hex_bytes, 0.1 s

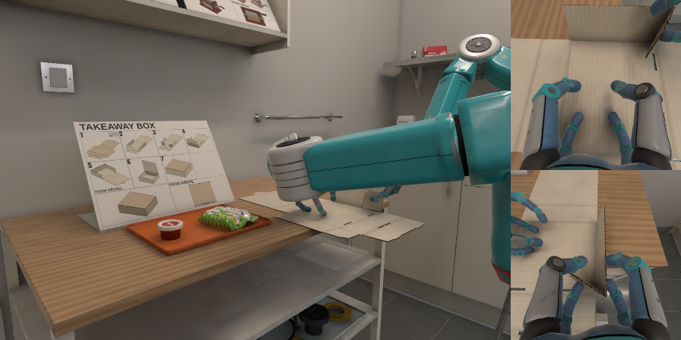R 343 208 946, -47 70 53, 86 50 10, 40, tips 0 -25 123, 27 0 123, 0 28 123, -36 0 123. L 185 244 924, 47 76 45, 88 -45 -16, 60, tips 0 37 123, 36 0 123, 0 -37 123, -36 0 123. Base. Camera 275, 0 16 99, 100 0 0

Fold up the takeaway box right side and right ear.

80D7FD832800800800BBB80080C7E77DF8007D58007DF7DE8698007DF8008008008008008006238008008008008008008007FB7F3800800800800800800
